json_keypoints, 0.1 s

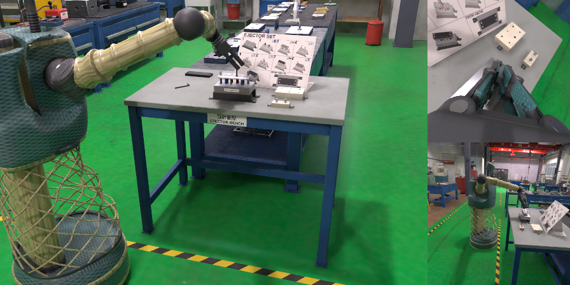R 855 -378 180, 52 -37 -77, -58 -82 0, 10. Base. Camera -621 -1765 706, 62 66 -42, 72 -69 -3
{"arm": {"points": [792.5, -333.3, 271.7, 863.9, -365.4, 179.6, 846.4, -390.3, 179.6]}, "base": [0.0, 0.0, 0.000]}

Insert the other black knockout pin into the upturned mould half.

{"arm": {"points": [792.8, -333.9, 266.2, 861.2, -370.3, 174.0, 849.7, -386.6, 174.1]}, "base": [-0.1, 0.0, 0.000]}
